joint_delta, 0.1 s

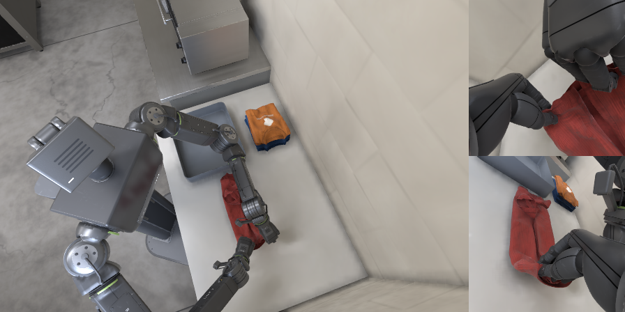R joints 66 40 -101 96 -85 33 133, 445 -64 97, 5 3 -100, 1 100 3, 0, tips 11 36 105, 20 41 105, 3 43 107, -11 38 102, -23 40 92. L joints 43 21 -67 87 30 -53 18, 534 -5 97, 9 5 -99, -73 68 -3, 1, tips 12 -30 106, 14 -42 105, 2 -44 106, -11 -39 102, -23 -39 92. Torso joints 846. Base. Camera 485 -136 1208, -14 37 -92, 97 25 -5

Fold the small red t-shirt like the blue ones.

R535488478564408491648500t504527488i496485492m501490494l500500500 L490564515595511470512499t504472488i503513495m502508496r500500500l500500500 B500500500
